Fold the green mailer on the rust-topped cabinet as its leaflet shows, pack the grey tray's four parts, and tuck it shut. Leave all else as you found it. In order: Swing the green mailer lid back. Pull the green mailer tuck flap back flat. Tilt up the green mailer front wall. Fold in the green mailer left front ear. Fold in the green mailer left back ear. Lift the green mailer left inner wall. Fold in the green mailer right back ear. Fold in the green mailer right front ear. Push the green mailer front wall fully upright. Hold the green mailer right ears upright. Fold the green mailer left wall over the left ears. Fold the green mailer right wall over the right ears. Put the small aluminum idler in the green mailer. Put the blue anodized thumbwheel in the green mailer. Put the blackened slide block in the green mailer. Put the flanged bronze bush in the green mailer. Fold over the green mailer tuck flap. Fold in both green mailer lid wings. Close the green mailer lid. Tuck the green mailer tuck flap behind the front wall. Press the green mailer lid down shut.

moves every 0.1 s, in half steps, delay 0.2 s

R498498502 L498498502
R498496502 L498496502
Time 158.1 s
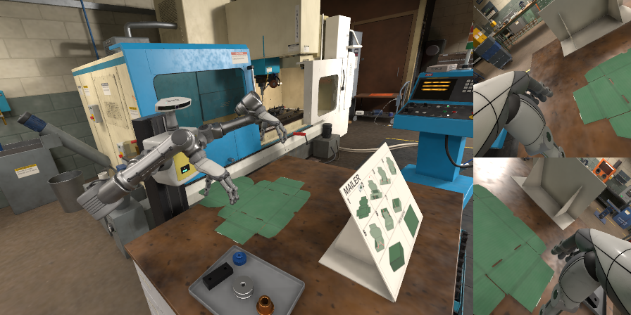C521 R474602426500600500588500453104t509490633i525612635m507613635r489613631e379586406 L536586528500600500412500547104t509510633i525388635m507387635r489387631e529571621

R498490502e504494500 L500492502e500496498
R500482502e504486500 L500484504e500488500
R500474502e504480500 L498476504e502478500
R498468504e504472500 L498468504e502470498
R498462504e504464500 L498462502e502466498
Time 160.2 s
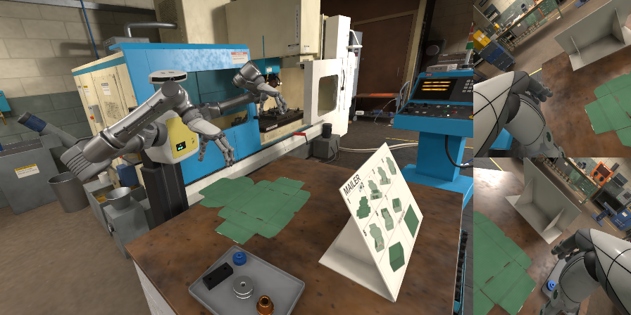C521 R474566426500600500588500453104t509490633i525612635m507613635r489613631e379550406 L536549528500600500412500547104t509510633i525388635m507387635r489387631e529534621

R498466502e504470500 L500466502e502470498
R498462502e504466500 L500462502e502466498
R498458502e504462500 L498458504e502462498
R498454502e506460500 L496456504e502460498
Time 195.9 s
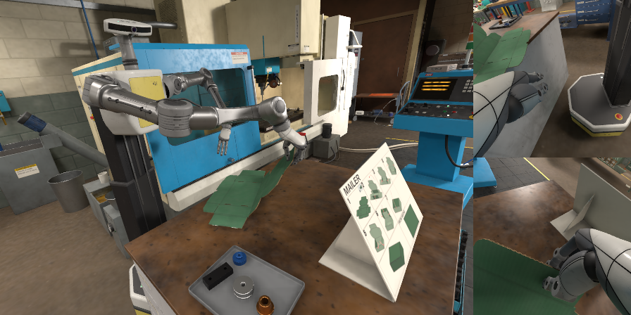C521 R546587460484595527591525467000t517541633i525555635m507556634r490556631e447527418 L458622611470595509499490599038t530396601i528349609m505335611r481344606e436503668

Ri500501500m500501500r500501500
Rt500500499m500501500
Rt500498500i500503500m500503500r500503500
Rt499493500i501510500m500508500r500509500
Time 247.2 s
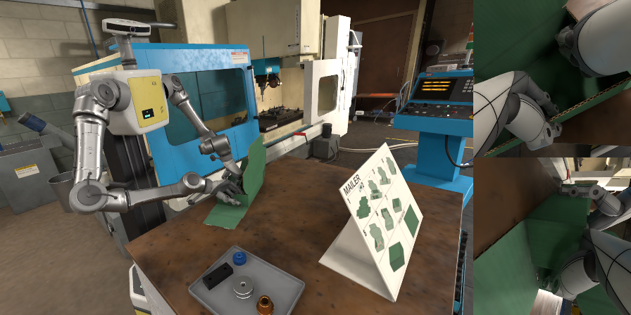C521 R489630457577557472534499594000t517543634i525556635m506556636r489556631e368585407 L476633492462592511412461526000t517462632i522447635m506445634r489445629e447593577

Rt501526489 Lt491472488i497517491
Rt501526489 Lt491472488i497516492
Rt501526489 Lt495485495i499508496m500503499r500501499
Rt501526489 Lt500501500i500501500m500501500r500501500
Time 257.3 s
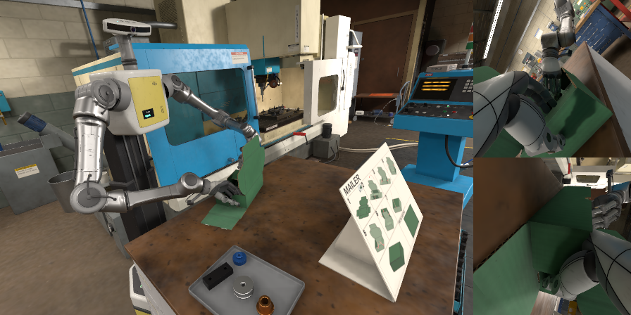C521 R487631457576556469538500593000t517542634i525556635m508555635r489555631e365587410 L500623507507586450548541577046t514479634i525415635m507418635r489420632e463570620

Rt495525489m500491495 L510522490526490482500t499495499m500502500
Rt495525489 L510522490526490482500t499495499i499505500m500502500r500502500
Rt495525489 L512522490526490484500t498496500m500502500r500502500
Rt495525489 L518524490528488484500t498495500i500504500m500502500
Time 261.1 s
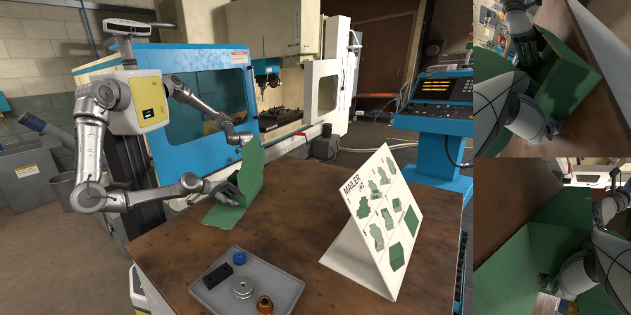C521 R487631457576557468538500592000t517542634i525557635m505555635r489555631e365587410 L509632507542589482540499592005t517459632i525438633m507437634r489436630e464572616

Rt493525489 L494508502490500474500t492485495i500500501
Rt493525489 L496510502490500474500t492485495
Rt493525489 L496512502490500472500t493484494m500506497r500500501
Rt493525489 L496514502488500472500t493484494
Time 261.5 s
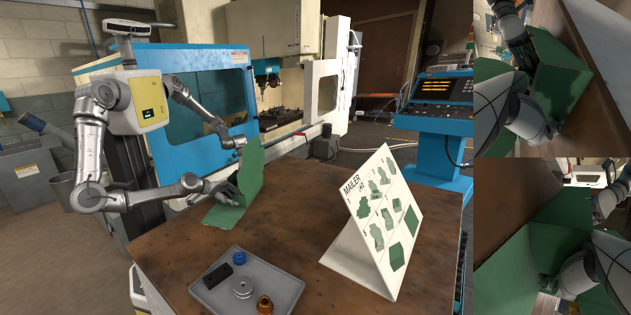C521 R487631457576557468538500592000t517542634i525556635m505555635r489554631e365587410 L508632507557578475540500592005t517460633i525439633m506438634r489437630e454579619

Rt493525489 L498516502490500474500t493484493
Rt493525489 L498516504492500478500t501483494i499505499m500504499r500501500
Rt492525489 L498518504494500482500t501483494i499506498r500502500
Rt492525489 Lt501483494
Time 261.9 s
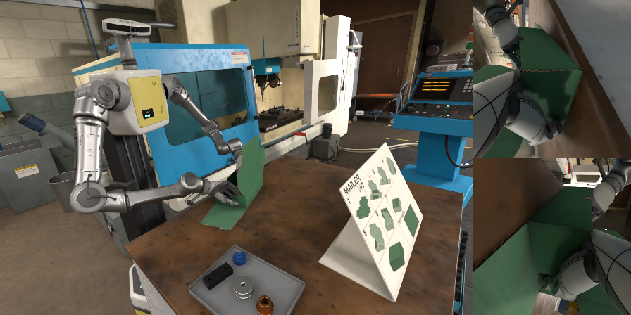C521 R487631457576557468538500592000t517542634i525556635m505555635r489554631e365587410 L508632507569566470540500592005t517460633i525438634m507439634r489437631e444585619

Rt492525489 Lt501483494
Rt492525489 Lt501483494r500502499
Rt492525489 Lt501483494
Rt492525489 Lt501483494
Rt495516494i498492497m500494497r500499500 Lt501483494
Rt498504499i500498499m500498499r500499500 Lt501483494
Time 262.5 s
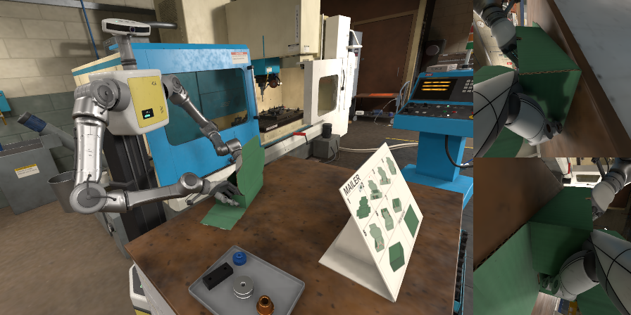C521 R487631457576557468538500592000t517542634i525557635m505555635r489555631e365588411 L508632507571564471539499592005t517460633i524439634m507439635r489438631e442586619

Rt500499500i500501500m500501500r500501500 Lt501483494
Lt501483494
Ri500501500m500501500r500502500 Lt501483494
Rt500500499i500501500m500501500 Lt501483494
Rt500497500i500504500m500504500r500504500 Lt501483494
Rt499492500i500508500m500509500r500509500 Lt501483494
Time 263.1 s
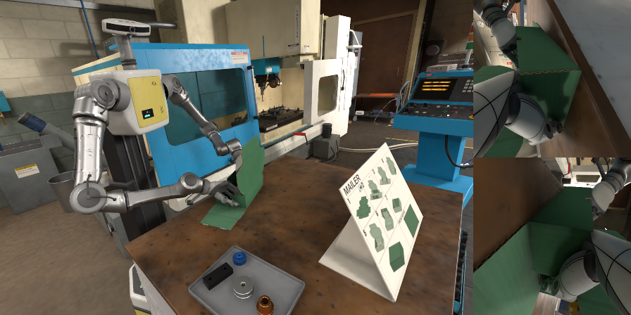C521 R487631457576557469538500592002t517540634i525558635m505557635r489556631e365587410 L508632507571564471539499592005t517460633i524439634m507438635r489438631e442586619

Rt498489500i500511500m501512500r500512500 Lt501483494
Rt498489500i500512500m501513500r500513500 Lt501483494
Rt498490500i500511500m501512500r500513500 Lt501483494
Rt498490500i500511500m501512500r500512500 Lt501483494
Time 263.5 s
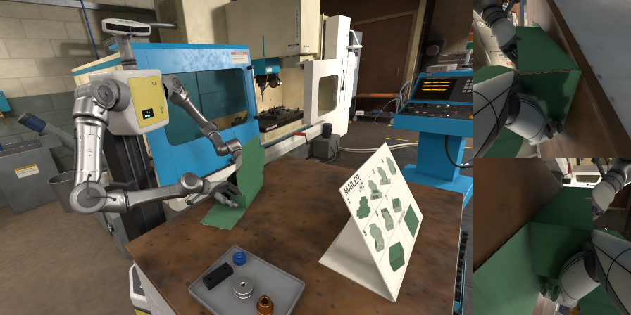C521 R487631457576557469538500592021t515531634i525568635m505567635r489567631e365587410 L508632507571564471539499592005t517460633i524439634m507438635r489438631e442586619

Rt498490500i500511500m500511500r500512500 Lt501483494
Rt499492500i500509500m500509500r500509500 Lt501483494
Rt499496500 Lt501483494
Lt501483494
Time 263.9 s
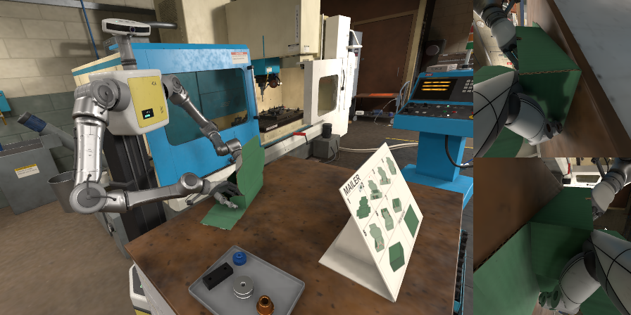C521 R487631457576557469538500592049t513518634i525583635m506583635r489583631e365587410 L508632507571564471539499592005t517460633i524439634m507438635r489438631e442586619

Lt501483494
Lt501483494
Lt501483494
Lt501483494
Lt501483494
Lt501483494
R500500500 Lt501483494
R500490500 Lt501483494
R500474500502502500500 Lt501483494
R502456504508506512500 Lt501483494
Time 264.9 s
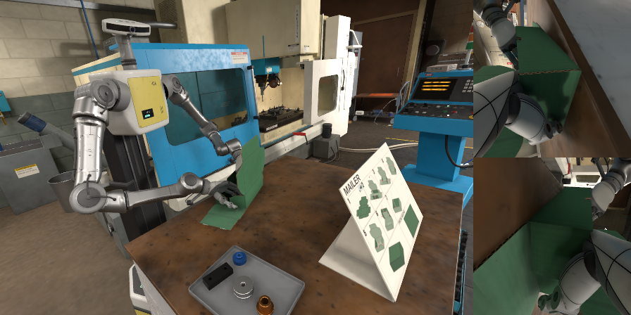C521 R487631457576557469538500592055t513515634i525586635m506586635r489586631e365587410 L508632507571564471539499592005t517460633i524439634m507438635r489438631e442586619

R502446510512508526500 Lt501483494
R500440510514510532500 Lt501483494
R496440508516510534500 Lt501483494
R484440500518508536500 Lt501483494
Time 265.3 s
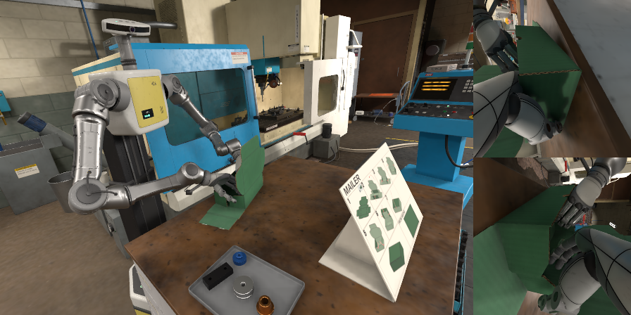C521 R487622457567567469542499591055t513515634i525586635m506586635r489586631e371582404 L508632506571564470539499592005t517459634i524439634m507438635r489438631e442586619

R468442486518502536500 Lt501483494
R448442468518496536500 Lt501483494
R434444454518492536500 Lt501483494
R430450446518490534500 Lt501483494
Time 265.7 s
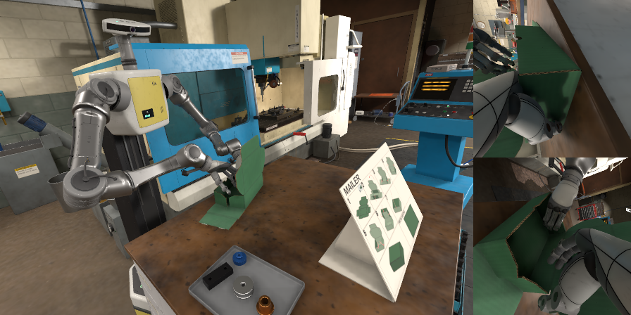C521 R481611456548584476546499589055t513515634i525586635m506586635r489586631e381568392 L508632506571564470539499592005t517459634i524439634m507438635r489438631e442586619

R438464444522490526500 Lt501483494
R454488436528488510500 Lt501483494
R470506432534488498500 Lt501483494
R482512436530492492500 Lt501483494
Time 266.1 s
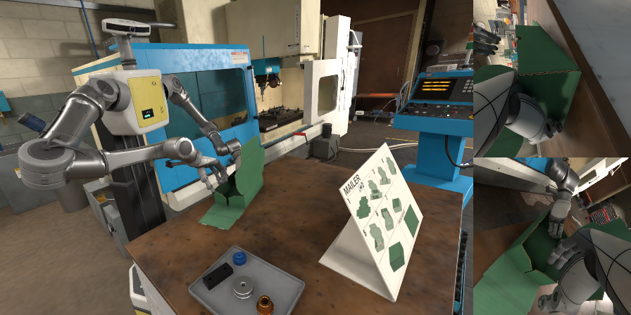C521 R469603447532594489540497591055t513515634i525586635m506586635r489586631e376542376 L508632506571564470540499592005t517459634i524439634m507438635r489438631e442586619

R488510446524496492500e488444488 Lt501483494
R490510452520496494500e476494498 Lt501483494
R486512448524492494500 Lt501483494
R480516436530490490500 Lt501483494
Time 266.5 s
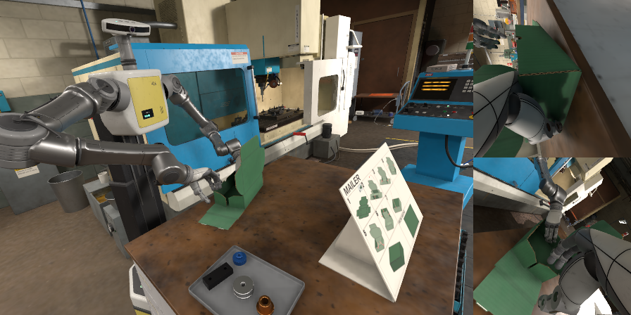C521 R463605433536592512533475591055t513515634i525586635m506586635r489586631e370524371 L508632506571564470540499592005t517459634i524439634m507438635r489438631e442586619

R478516428536488488500 Lt501484494
R480518426538488486500 Lt501484494
R486542440536490486500e494610542 Lt501483494
R492574462532490486500e516632560 Lt501483494
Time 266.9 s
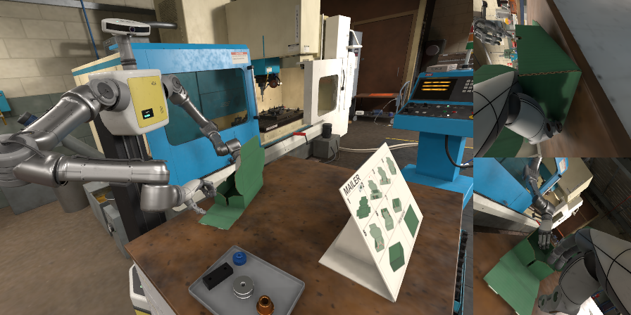C521 R460608421541584535524453585055t513515634i525586635m506586635r489586631e360536374 L508632506571564470540499592005t517459634i524438634m507438635r489437631e442586619

R494568484522492492500e522606554 Lt501483494
R496536498510498498500 Lt501484494
Lt501483494
Lt501483494
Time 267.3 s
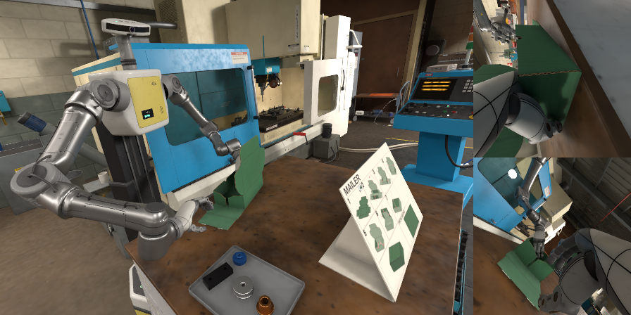C521 R458618414545572553514435575055t513515634i525586635m506586635r489586631e361559384 L508632506571564470540499592005t517459634i524439634m507438635r489437631e442586619

Lt501483494
Lt501484494
Lt501484494
R502502502 Lt501483494
Lt501483494
Lt501484494
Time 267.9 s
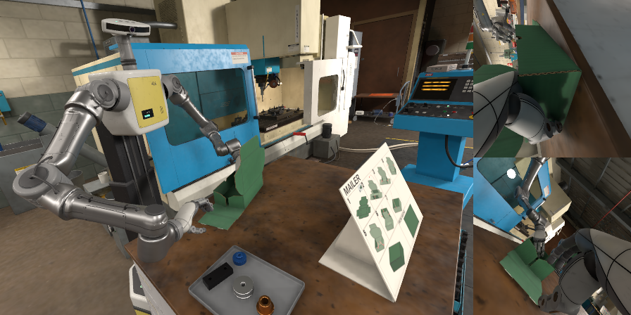C521 R458619414545571553515435575055t513515634i525586635m506586635r489586631e361560385 L508632506571564470540499592005t517459634i524438634m507438635r489437631e442586619

Lt501484494
Lt501484494
R498500502 L502516506492502490500t502478490i499509496m499507497
R498502504 L502516508484500492500t503470485i498513494m499509495r500504499
R496506508 L504516510478500494500t503470485
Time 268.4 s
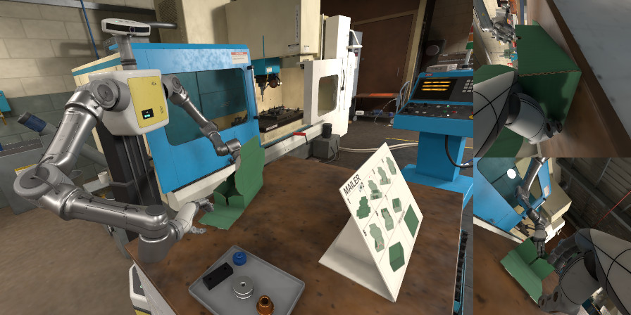C521 R458620414545571553515435575055t513515634i525586635m506586635r489586631e361560385 L508632506571564470540499592005t517459634i524438634m507438635r489437631e442586619

R496506510 L504516512476500496500t504469485i498515494m500511495
R496508508500502500500 L504516510476500498500t504469485
R496508506 L504516508476500498500t504469485r500505498
R496506506 L502514510476500496500t504469485
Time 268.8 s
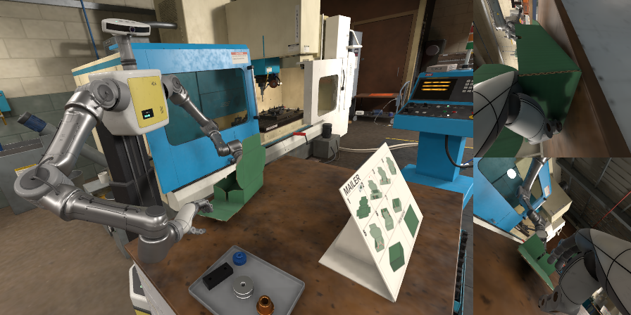C521 R457621415545571553515435575055t513515634i525586635m506586635r489586631e360561385 L508632507568564464539509592004t517458633i524439634m507438635r489437631e443585621

R498506508498502500500 L502514510476500496500t504469485
R500506514 L502514508478498496500t504469485
R510504534 L502514506484498494500t504469485
R522500552 Lt504469485
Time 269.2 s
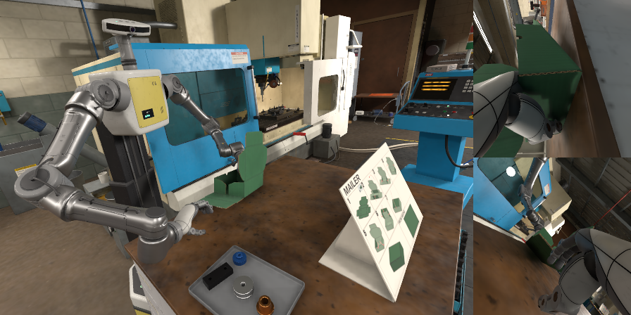C521 R457623416546572552516436575055t513515634i525586635m506586635r489586631e359562386 L509632508564562455538525589004t517458633i525439634m507438635r489438631e445582624

R528500558e516510506 L500514502t504469485
R524500552e516506504 L500514502498498488500t504469485
R514498532 L498514498504498484500t504469485
R506498512 L496514496512498480500t504469485
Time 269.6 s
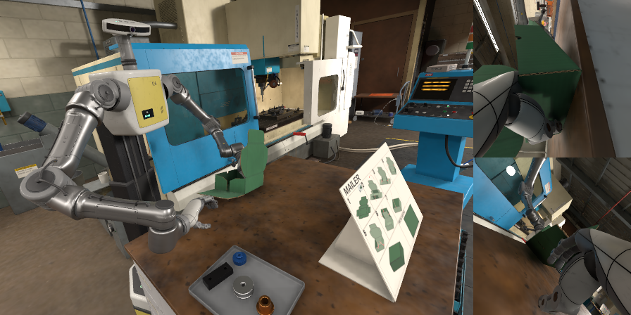C521 R461623425546572552516436575055t513515634i525586635m506586635r489586631e361564387 L509632508563562453537529588004t517459633i525439634m507438635r489438631e446580625

R500498504502500500500 L496514494516500478500t504469485
R500500504m500500501 L496514496516498478500t504469485
R502500504 L496514496518498480500t504468485
L496514496518498480500t504468485m499509496
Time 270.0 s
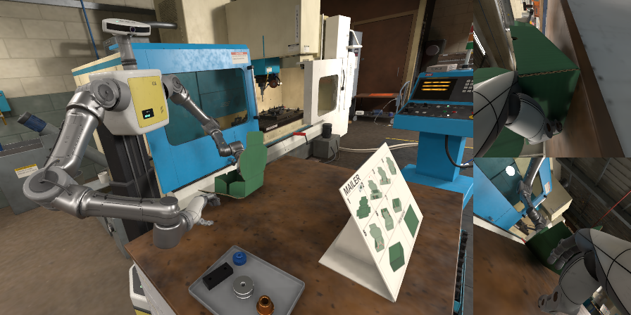C521 R462623429546572552516435575055t513515634i525586635m506586635r489586631e362565388 L509632508566562458540518590003t517459633i525439634m507439635r489439631e445582624

R502498504m500501500 L498514496518498480500t504468484
Rm500502500 L498514496520498482500t504468484
R502500504502500500500 L498514496520498482500t504468484
R502500504 L498514498520500482500t504468484e474528470
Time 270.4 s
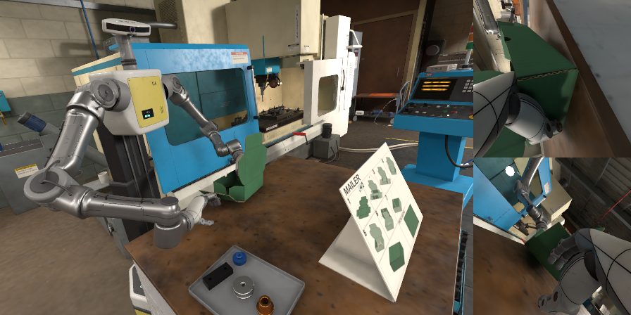C521 R463623429546571553516435574054t513515634i525586635m506585636r489586631e362565388 L508632507572562468541500591003t517459634i524440634m507440635r489441630e442586620

R502500506 L498514498520500482500t504468484e478524472
Rm500502499 L498514500518500484500t504468484e482520476
R500498504 L500512502510500488500t504468484
Lt504468484
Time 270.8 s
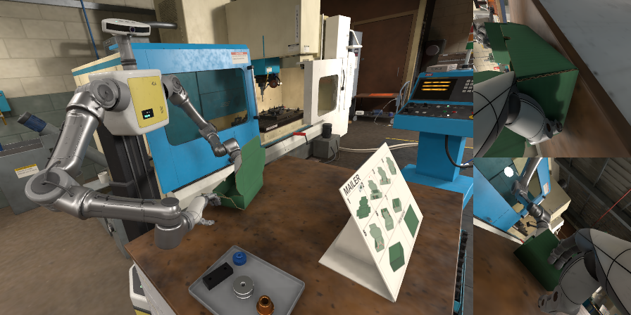C521 R463624430546571553516434574055t513515634i525586635m506586636r489586631e362566388 L508632506577560477540483590003t517460634i524440633m507440635r489441630e441589615

Lt504468484
Lt504468484
Rm501501500 Lt504468484
Lt504468484
R502494508m500500501 Lt504468484
R506482522502500498500 Lt504468484
